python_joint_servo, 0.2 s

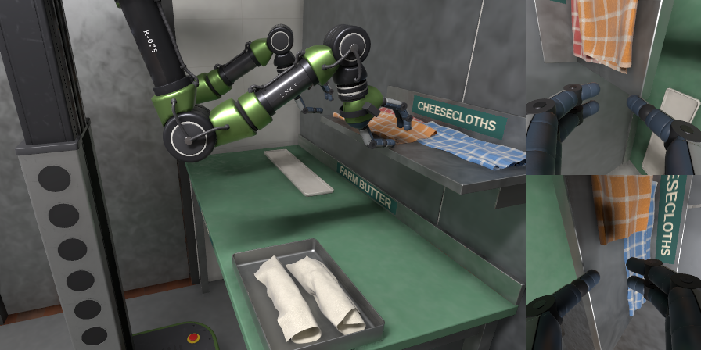R joints 14 9 116 4 -110 -12, 612 -315 1169, 82 0 -58, 58 0 82, 29, tips 0 -24 145, 12 23 147, -12 22 147. L joints -26 13 110 -7 -109 22, 611 35 1170, 82 0 -58, -58 1 -82, 30, tips 0 24 146, 12 -23 146, -12 -23 147. Torso joints 818. Base. Camera 95 -953 1393, 28 88 -39, 95 -31 -1
right.servo_j([0.236, 0.152, 2.018, 0.062, -1.916, -0.210])
right.gripper.move(0.029)
right.move_thumb(0.000, -0.024, 0.145)
right.move_index(0.012, 0.023, 0.147)
right.move_middle(-0.012, 0.022, 0.147)
left.servo_j([-0.448, 0.227, 1.920, -0.123, -1.911, 0.391])
left.gripper.move(0.030)
left.move_thumb(0.000, 0.024, 0.146)
left.move_index(0.012, -0.023, 0.146)
left.move_middle(-0.012, -0.023, 0.147)
torso.move(0.818)
base.move(0.000, 0.000, 0.000)

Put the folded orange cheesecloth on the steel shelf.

right.servo_j([0.243, 0.122, 2.078, 0.079, -1.925, -0.216])
right.gripper.move(0.036)
right.move_thumb(0.000, -0.028, 0.146)
right.move_index(0.012, 0.027, 0.147)
right.move_middle(-0.012, 0.026, 0.147)
left.servo_j([-0.467, 0.198, 1.978, -0.133, -1.915, 0.394])
left.gripper.move(0.036)
left.move_thumb(0.000, 0.028, 0.146)
left.move_index(0.012, -0.027, 0.146)
left.move_middle(-0.012, -0.027, 0.147)
